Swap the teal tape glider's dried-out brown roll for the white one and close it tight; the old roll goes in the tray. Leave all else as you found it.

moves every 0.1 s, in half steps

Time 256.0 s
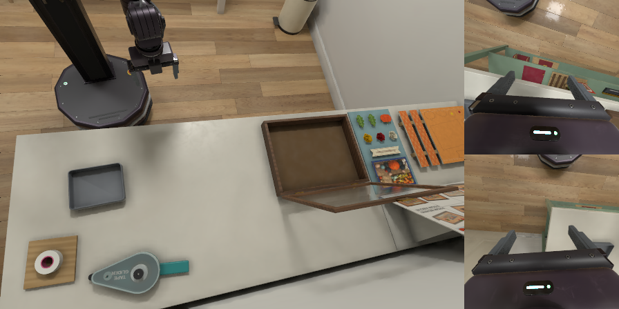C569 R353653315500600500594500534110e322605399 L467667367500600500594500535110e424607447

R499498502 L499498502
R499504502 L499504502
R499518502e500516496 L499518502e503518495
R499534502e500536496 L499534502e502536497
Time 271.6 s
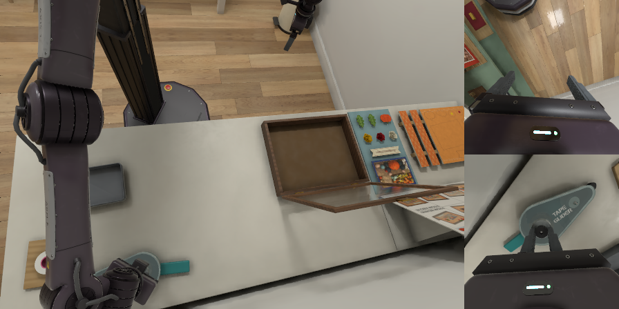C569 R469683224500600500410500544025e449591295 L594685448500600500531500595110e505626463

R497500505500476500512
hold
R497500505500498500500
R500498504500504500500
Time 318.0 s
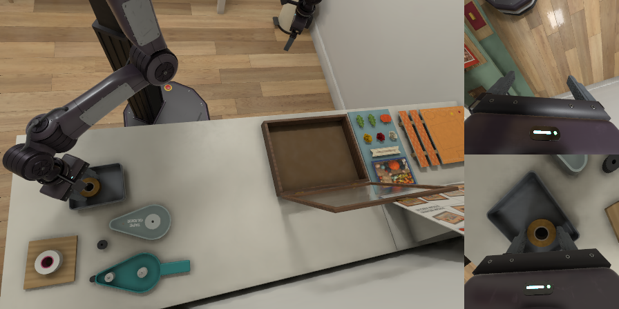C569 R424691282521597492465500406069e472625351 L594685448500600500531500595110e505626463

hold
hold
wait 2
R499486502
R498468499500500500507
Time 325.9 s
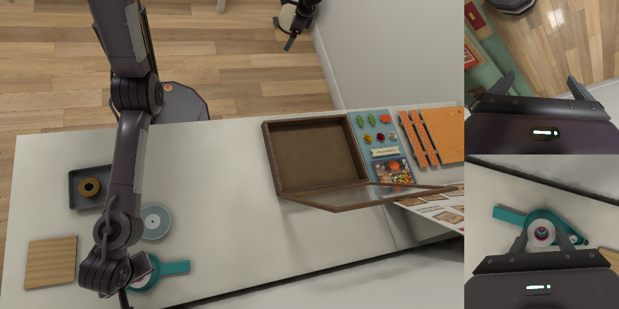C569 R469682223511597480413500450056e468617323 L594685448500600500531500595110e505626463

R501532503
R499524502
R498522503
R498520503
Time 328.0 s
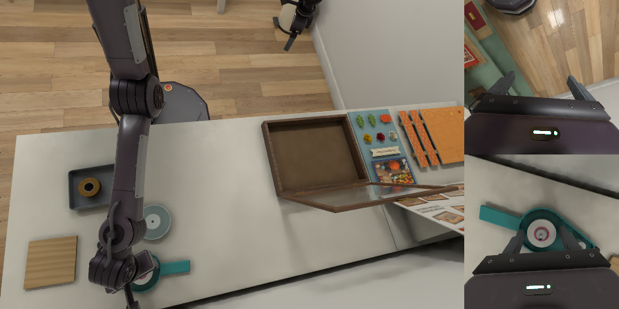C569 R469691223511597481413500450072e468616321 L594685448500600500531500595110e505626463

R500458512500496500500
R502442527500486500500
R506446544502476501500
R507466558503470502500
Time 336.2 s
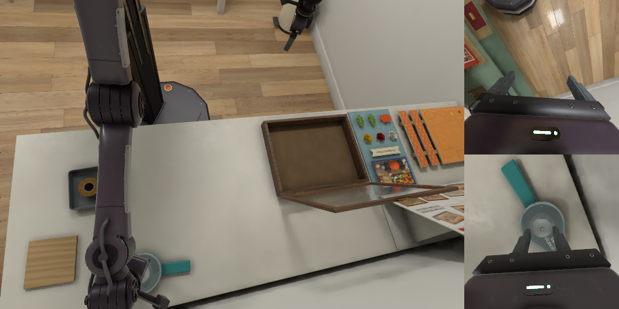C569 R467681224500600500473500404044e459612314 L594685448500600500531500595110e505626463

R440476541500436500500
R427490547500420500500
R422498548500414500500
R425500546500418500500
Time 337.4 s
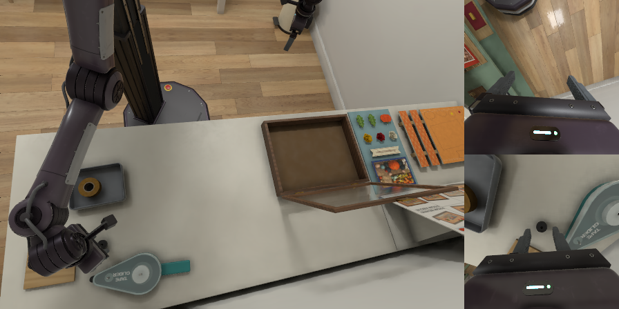C569 R439687242500600500573500432044e445619327 L594685448500600500531500595110e505626463

hold
hold
R499498502
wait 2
R499508502
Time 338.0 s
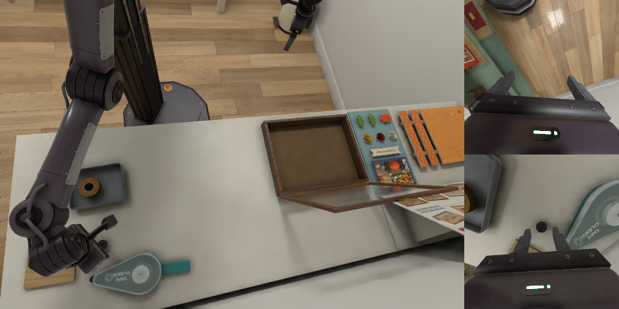C569 R439687242500600500573500432044e445619327 L594685448500600500531500595110e505626463

R499518502
R499522502
R498524503
R500518504
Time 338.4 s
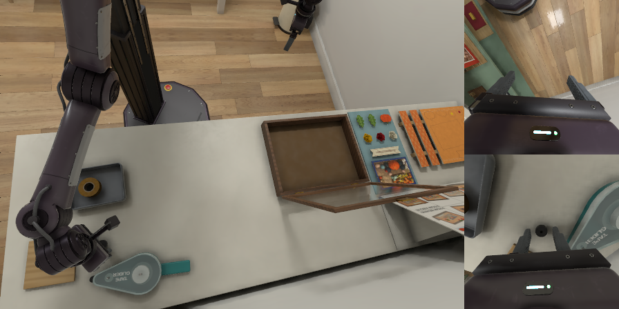C569 R439692242500600500573500431044e443618327 L594685448500600500531500595110e505626463

R501510503
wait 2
R498498503500500500460
R498498503500500500460
R499500502500500500460
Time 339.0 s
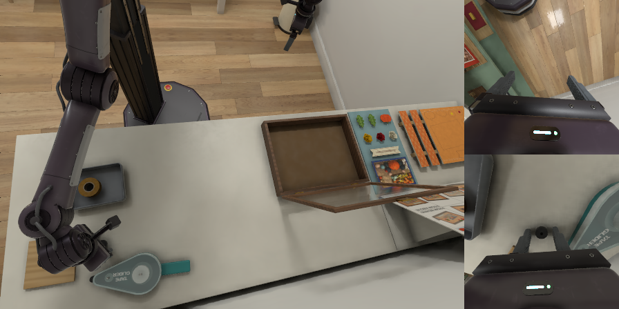C569 R439693242500600500573500432044e443618327 L594685448500600500531500595110e505626463

hold
R499498502500500500461
hold
hold
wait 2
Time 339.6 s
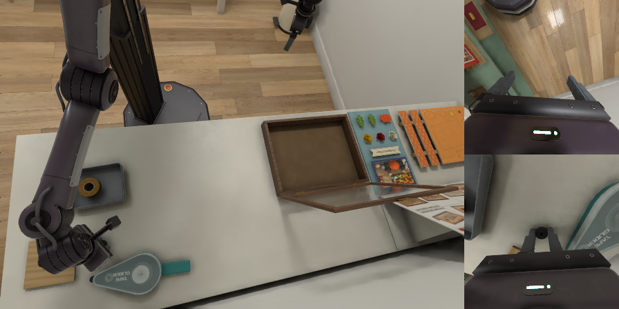C569 R439694242500600500573500431025e443618326 L594685448500600500531500595110e505626463

hold
hold
R499484502
R499468502498498499500
R503448502500490500500
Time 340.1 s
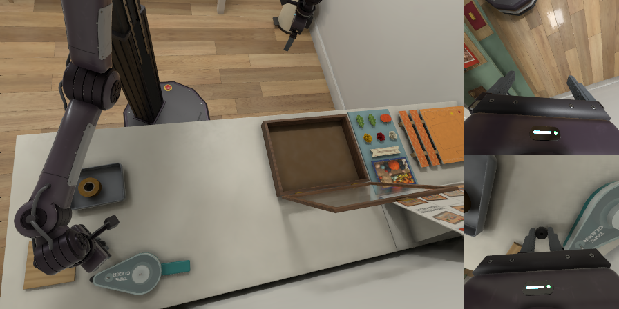C569 R439689242500600500574500433025e444619327 L594685448500600500531500595110e505626463

R507436500500476500500
R514444492500450500500
R519462488502426501500
R523478486502418501500
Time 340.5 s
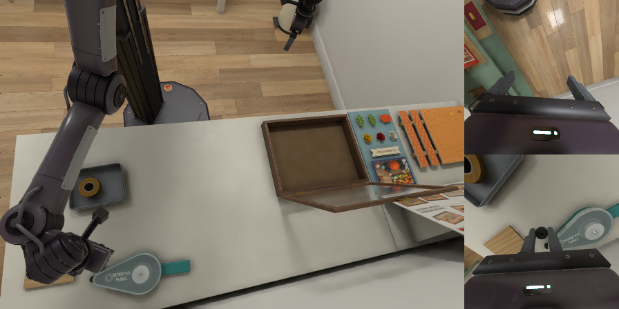C569 R443679239499600500596501470025e447618324 L594685448500600500531500595110e505626463

R523488486501416498500
R524494487501416498500e482474464
R524496487500416500500e478472463
R523496488500416500500e479472466
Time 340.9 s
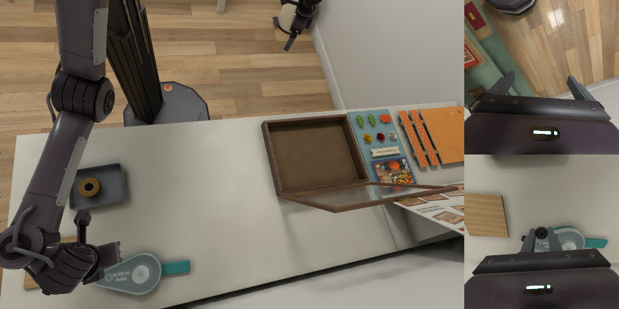C569 R448678236499600500594501535025e444613317 L594685448500600500531500595110e505626463

R523496488501418498500
R524496487501418498500
R523498486498416499500
R522498487498416499500
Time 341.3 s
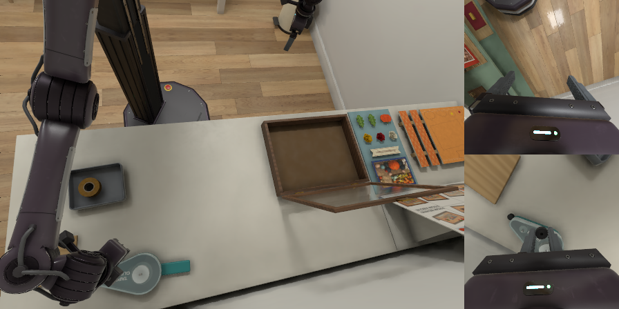C569 R454678232500600500554500584025e440606309 L594685448500600500531500595110e505626463

R523496488500416500500
R524496487500416500500
R524496487498416499500
R524496487498416499500
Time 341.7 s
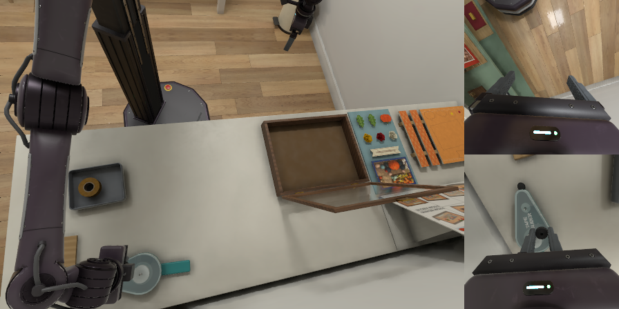C569 R459678229500600500492500600025e439599303 L594685448500600500531500595110e505626463

R524498487501416498500
R523496486500416500500
R522496487500418500500e524480480
R522496490500422500500
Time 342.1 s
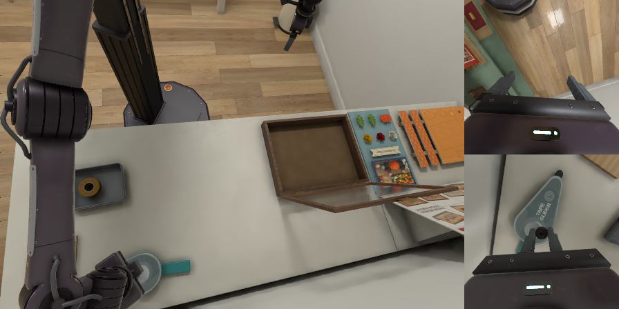C569 R465678226500600501434499575025e443594297 L594685448500600500531500595110e505626463

R521496489498428499500
R516496493498440499500
R512498496500454500500
R507500497500472500500
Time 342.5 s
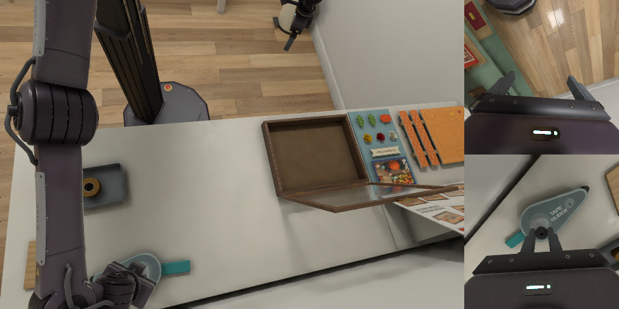C569 R468678223500600500409500542025e447590294 L594685448500600500531500595110e505626463

R503502499498486499500
R501502503498494499500
hold
R500496504500500500500
hold
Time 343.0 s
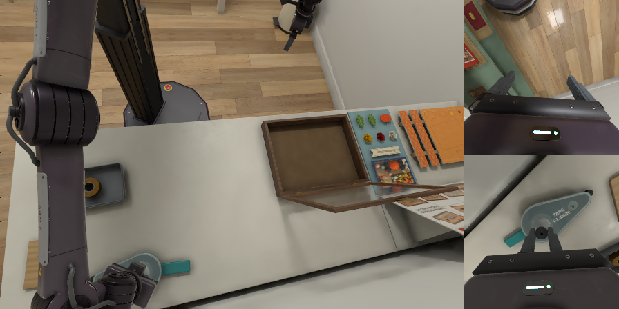C569 R469679223500600500407500538025e448590294 L594685448500600500531500595110e505626463

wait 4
R498496503
hold
hold
R497504505
R499510506
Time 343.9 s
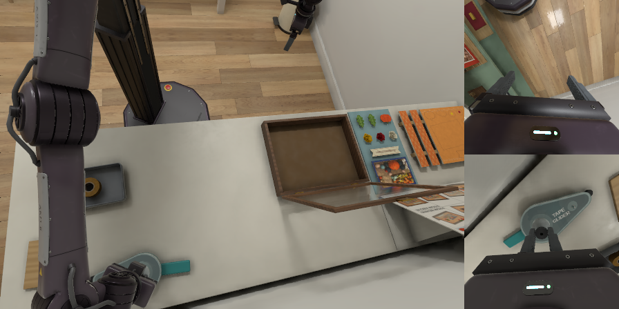C569 R468680223500600500408500538025e448590294 L594685448500600500531500595110e505626463

R500512504
R501510503
R500508504
R498504503
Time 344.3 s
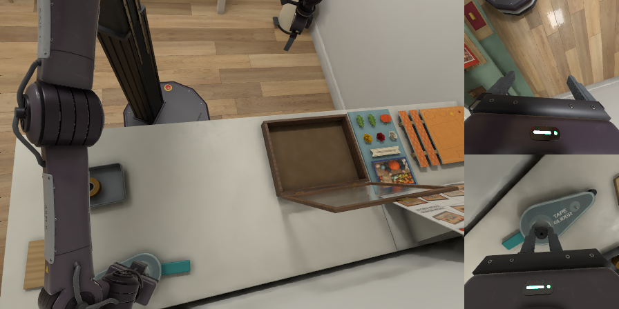C569 R469682223500600500407500538025e449590294 L594685448500600500531500595110e505626463

R498502503
hold
hold
R498502503500508500500
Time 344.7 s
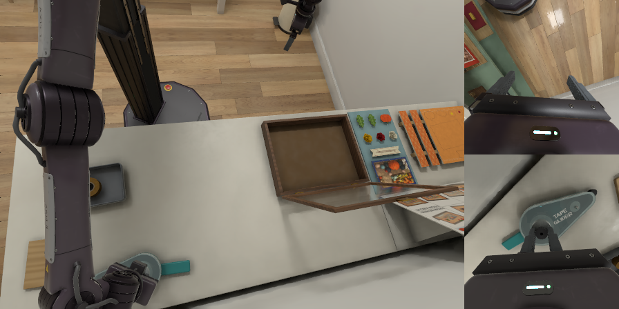C569 R469682223500600500408500539025e450590294 L594685448500600500531500595110e505626463

R498504503500522500500
R498504503500556500500
R497504505500590500500
R499504506500606500500e498522515
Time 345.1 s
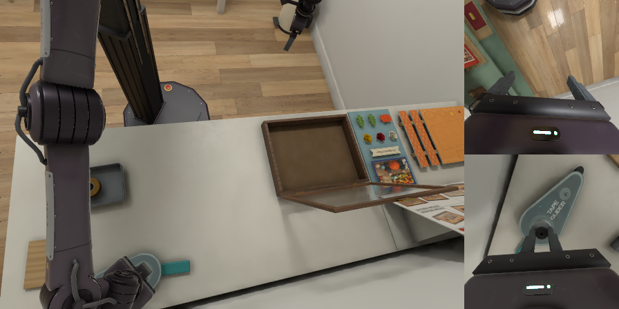C569 R469682223500600500438500578025e450591295 L594685448500600500531500595110e505626463

R499504506500610500500
R499504506500610500500
R499504506500610500500
R500504504500610500500e506530520
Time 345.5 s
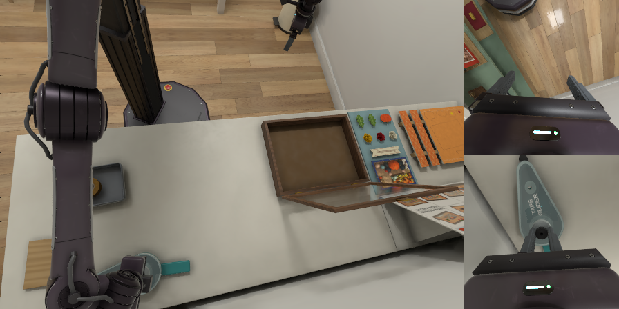C569 R469682223500600500506500600025e449596298 L594685448500600500531500595110e505625463

R500504504500610500500
R500504504500610500500
R499504506500610500500
R500504504498610499500
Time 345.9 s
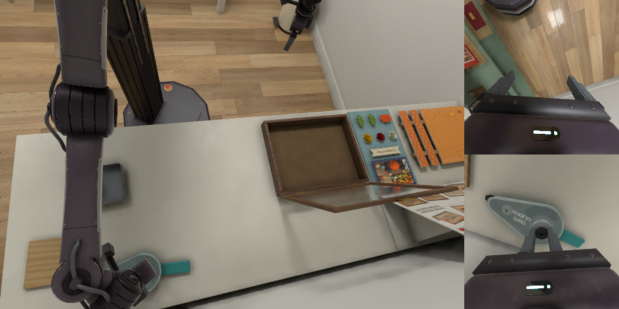C569 R469682223500600500584500555025e451602303 L594685448500600500531500595110e505626463

R500504504498610499500
R500504504500608500500
R500504504500610500500
R500504504498610499500
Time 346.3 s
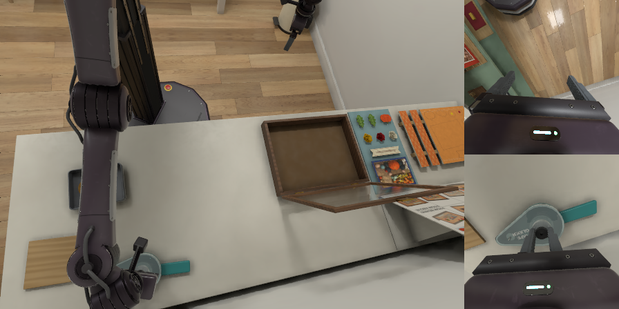C569 R469682223500600500599500485025e455608309 L594685448500600500531500595110e505626463

R500504504498610499500
R500504504501610498500
R500504504501610498500
R500504504498610499500
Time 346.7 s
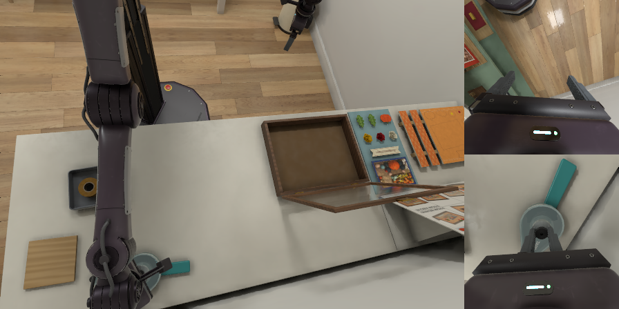C569 R469682223500600500547500412025e460610312 L594685448500600500531500595110e505626463

R500504504498608499500
R500504504500608500500
R500504504500610500500
R500504504498610499500
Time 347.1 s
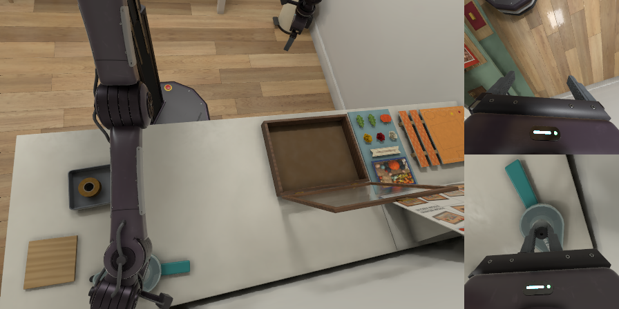C569 R469682223500600500466500406025e465610311 L594685448500600500531500595110e505626463

R498504503498604499500
R498502503500580500500e515490490
R498498503500552500514
R500498504500526500512
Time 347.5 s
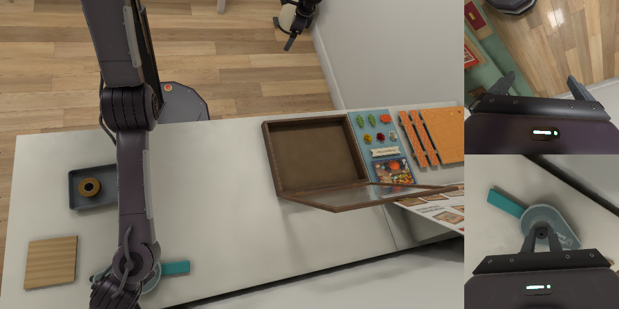C569 R469682223500600500424500435025e468608309 L594685448500600500531500595110e505626463

hold
hold
hold
hold
R497496501498494499500
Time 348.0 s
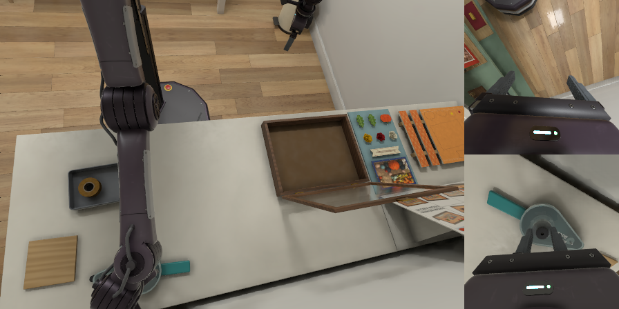C569 R469683223500600500423500436037e468608309 L594685448500600500531500595110e505626463

R496496502498466499500
R498496503500434500500
R498496503500410500500
R498496503500398500500
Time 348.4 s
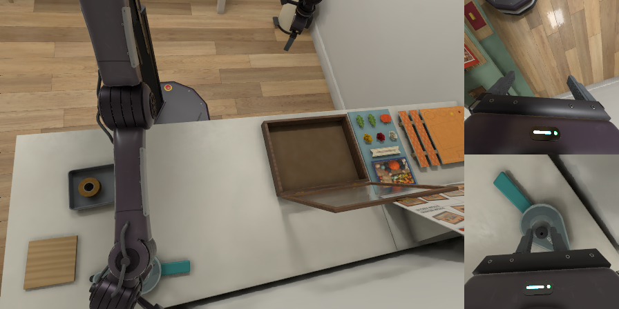C569 R469682223500600500459500409037e465610311 L594685448500600500531500595110e505626463

R500498504500392500500
R500498504500392500500
R499498502500394500500
R499498502501394498500
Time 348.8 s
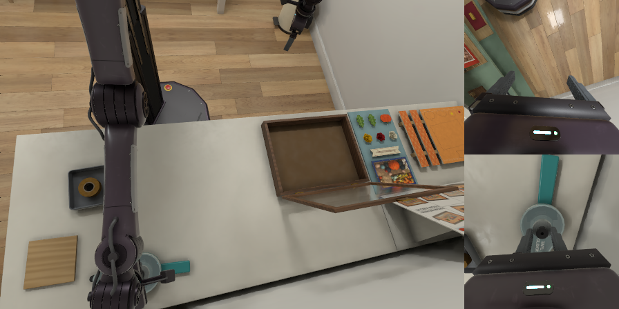C569 R469682223499600500539500408037e461611313 L594685448500600500531500595110e505626463

R499498502501392498500
R499498502500394500500e476488486
R499496502498394499500
R498498503501394498500
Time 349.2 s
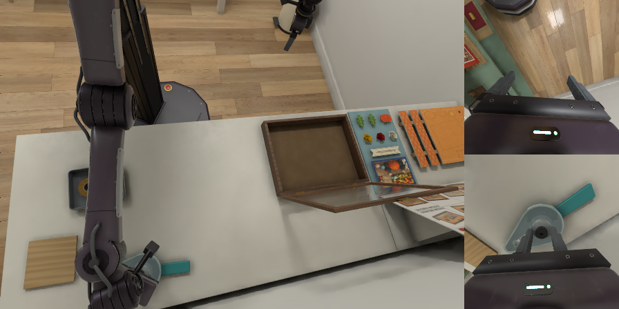C569 R469682223499600500594500467037e456610311 L594685448500600500531500595110e505626463

R498498503501394498500
R498498503500392500500
R501498503500392500500
R499496502500394500500
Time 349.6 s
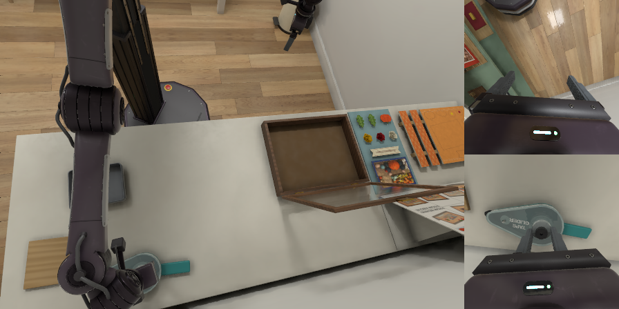C569 R469682223500600500592500539037e452605305 L594685448500600500531500595110e505626463

R498496503500394500500
R498496503501394498500
R498496503501394498500
R499496502500394500500
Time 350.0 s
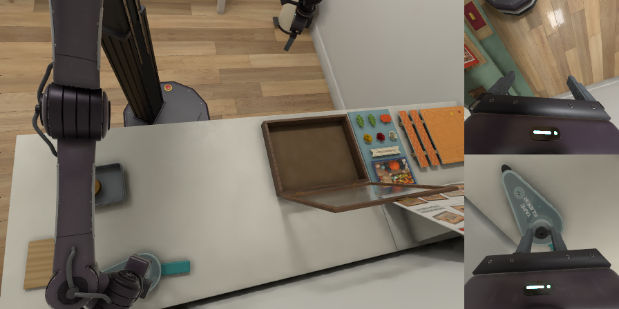C569 R469682223500600500525500597037e449598300 L594685448500600500531500595110e505626463

R500498504500392500500
R500496504500392500500
R498496503500392500500
R499496502500396500500
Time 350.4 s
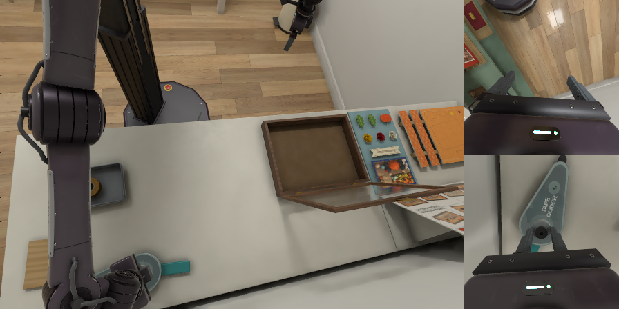C569 R469682223499600500445500583037e449592296 L594685448500600500531500595110e505626463

R499496502498406499500
R498498503500420500463
R498496503500450500500
R500496504500482500500
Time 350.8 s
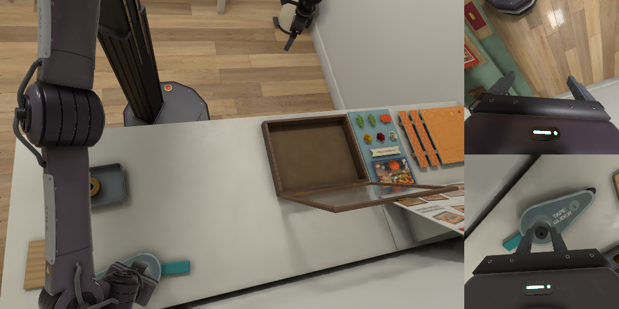C569 R469682223500600500408500539037e450589294 L594685448500600500531500595110e505626463

R500498504500496500500
hold
hold
hold
hold
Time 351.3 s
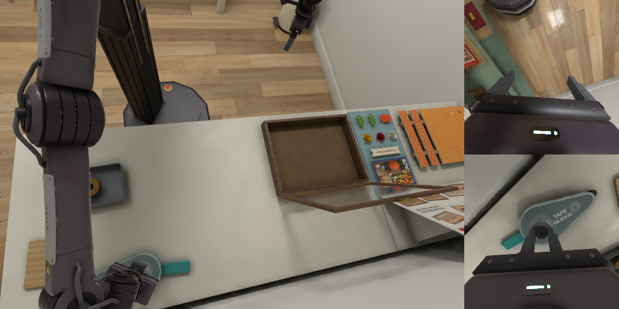C569 R469682223500600500407500538024e450589294 L594685448500600500531500595110e505626463

R498502503498508499500
R498504503498522499500
R498506503500558500500e502512508
R500506504501592498500
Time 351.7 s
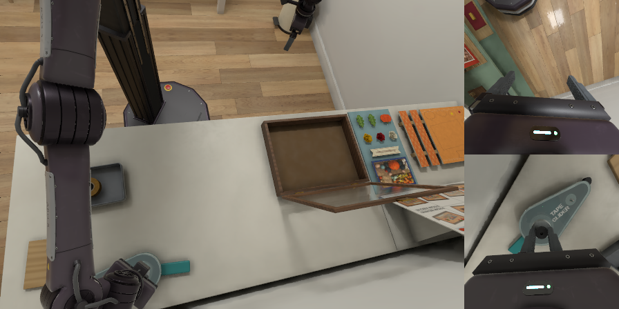C569 R469682223500600500424500564024e450590294 L594685448500600500531500595110e505626463

R500506504499606497500
R500506504500608500500
R500506504500610500500
R500506504498610499500e501530522
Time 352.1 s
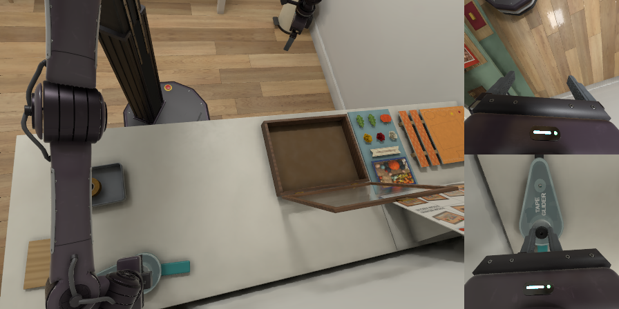C569 R469682223500600500495500600024e449594297 L594685448500600500531500595110e505626463

R500506504500610500500
R500506504500610500500
R500506504498610499500
R500506504498610499500
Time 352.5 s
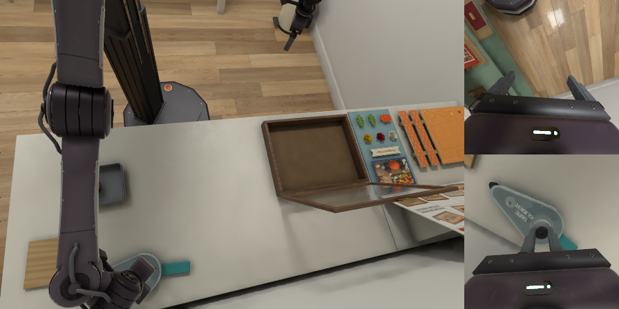C569 R469682223500600500571500571024e450600301 L594685448500600500531500595110e505625463

R500506504500610500500
R500506504500610500500
R500506504498610499500
R500506504500610500500
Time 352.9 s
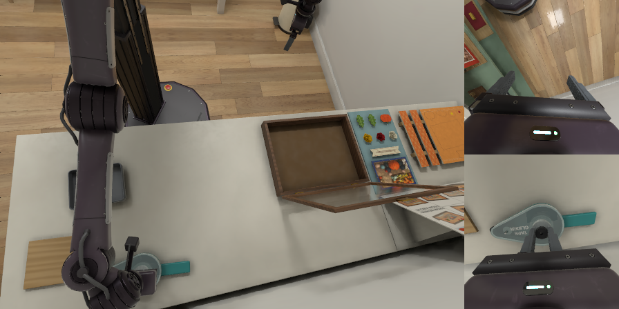C569 R469682223500600500600500495024e454606307 L594685448500600500531500595110e505625463

R500506504500610500500
R500506504500608500500
R500506504500608500500
R500506504500610500500
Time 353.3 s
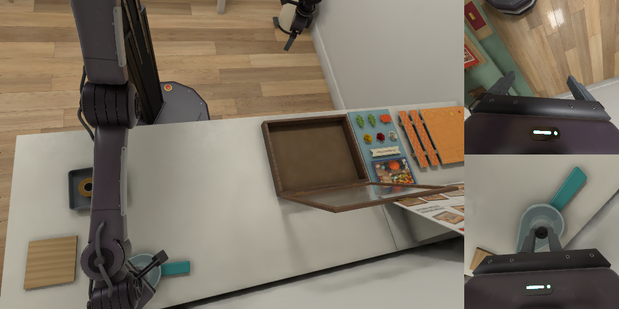C569 R469682223500600500564500423024e458610311 L594685448500600500531500595110e505625463

R499506506500610500500
R500506504498610499500
R500506504500608500500
R500506504500610500500
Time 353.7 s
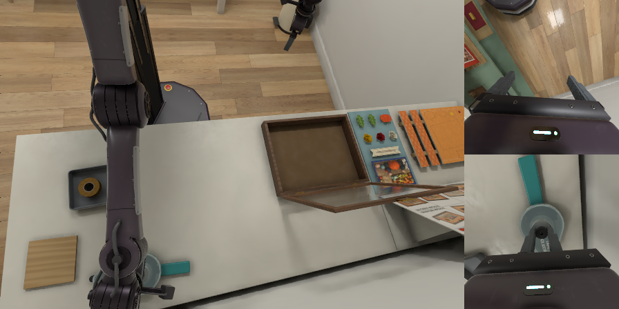C569 R469682223499600500497500400024e463610311 L594685448500600500531500595110e505625463

R500506504498610499500
R500506504498604499500
R500502504500580500500e516492493
R500500504500550500515
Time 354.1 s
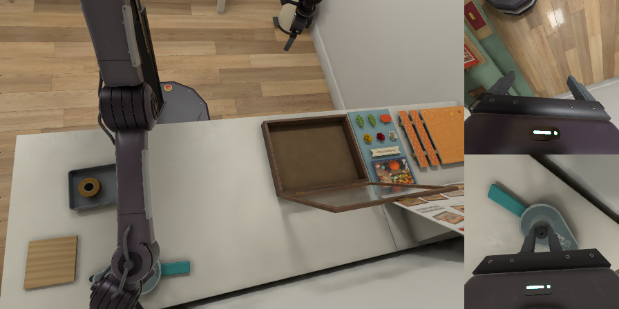C569 R469682223500600500428500431024e467608309 L594685448500600500531500595110e505626463

R500500504498524499512
hold
R500500504500502500500
R498496503500496500500
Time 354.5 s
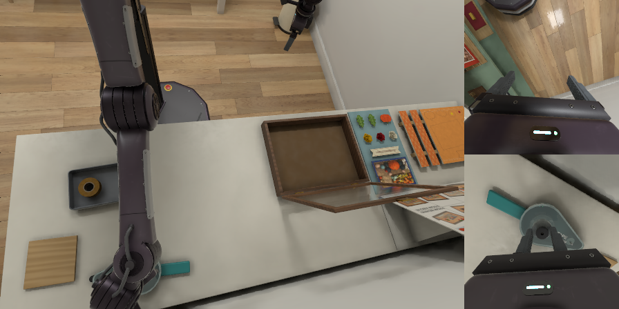C569 R469683223500600500424500436036e468608309 L594685448500600500531500595110e505626463

R498494503500466500500
R498496503500432500500
R498496503500410500500
R499496502500398500500
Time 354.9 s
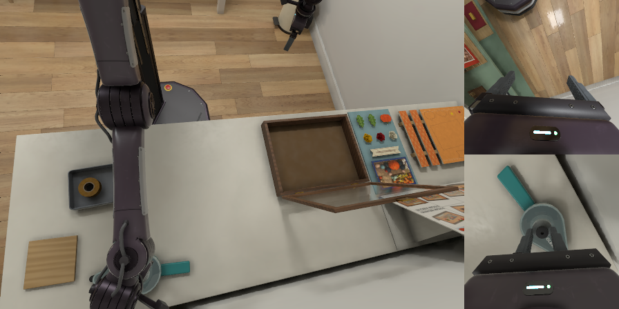C569 R469682223499600500468500405036e465610311 L594685448500600500531500595110e505626463

R501498503500394500500
R500500504501394498500
R498498503501394498500
R497496501498394499500
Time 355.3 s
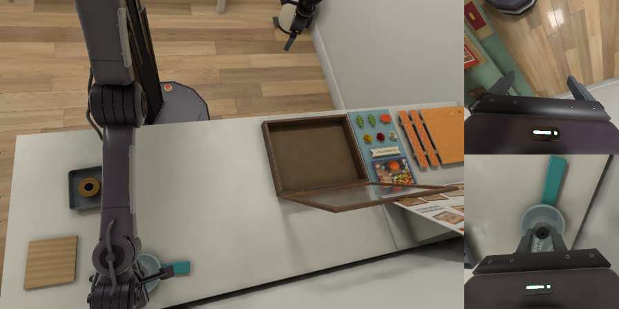C569 R469682223500600500549500413036e461611312 L594685448500600500531500595110e505626463

R499498502498392499500
R499498502500392500500
R499496502500394500500e477484479
R498498503501394498500
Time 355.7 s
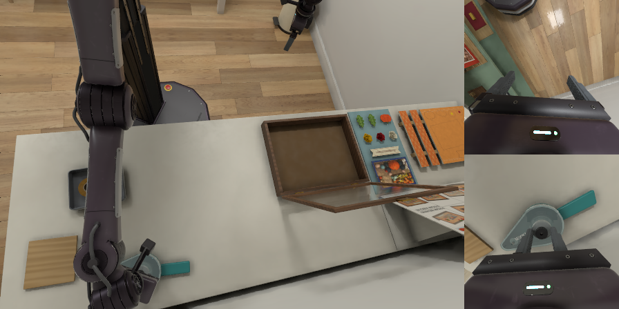C569 R469682223500600499597500477036e457610311 L594685448500600500531500595110e505626463

R498498503501392498500
R500498504500392500500
R501496503500394500500
R501496503500394500500
